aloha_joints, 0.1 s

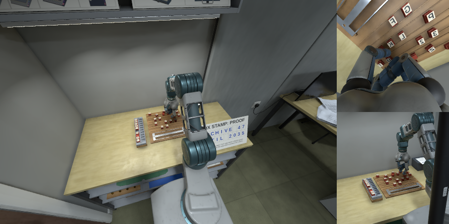R joints 12 -11 35 94 0 51 -10, 645 -37 71, -1 0 -100, 99 16 -1, 22, tips 0 -20 158, -23 0 97, 0 20 157, 15 0 128. Torso joints 579. Base. Camera 19 143 753, 68 -17 -71, -24 -97 0
[0.202, -0.199, 0.606, 1.648, 0.007, 0.894, -0.174, 0.13, 0.000, -0.020, 0.158, -0.023, 0.000, 0.097, 0.000, 0.020, 0.157, 0.015, 0.000, 0.128, 0.579, 0.000, 0.000, 0.000]

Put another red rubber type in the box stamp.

[0.214, -0.146, 0.669, 1.562, -0.004, 0.906, -0.082, 0.13, 0.000, -0.020, 0.157, -0.023, 0.000, 0.098, 0.000, 0.020, 0.157, 0.018, 0.000, 0.125, 0.579, 0.000, 0.000, 0.000]
